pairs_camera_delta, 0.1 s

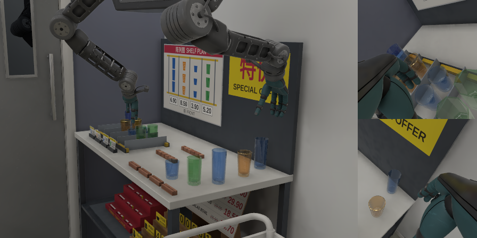R 293 -23 1342, -25 94 23, 65 -1 76, 96, tips 15 -12 123, 21 106 124, 4 106 125, -13 107 122. L -214 0 1896, -1 98 21, 4 21 -98, 68, tips 15 -5 125, 23 -88 125, 7 -88 125, -10 -40 66. Base. Camera 519, 1 -98 -20

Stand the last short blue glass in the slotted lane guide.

R: position x=+0 y=+0 z=+0 | L: position x=+24 y=+14 z=-54 rotation rx=-0.5 ry=+2.0 rz=+0.4 grip=+1 thumb thumb_x=+0 thumb_y=+0 thumb_z=+0 index index_x=+0 index_y=+0 index_z=+0 middle middle_x=+0 middle_y=+0 middle_z=+0 ring ring_x=+0 ring_y=+0 ring_z=+0 | base forward=+0 left=+0 turn_left=+0.0
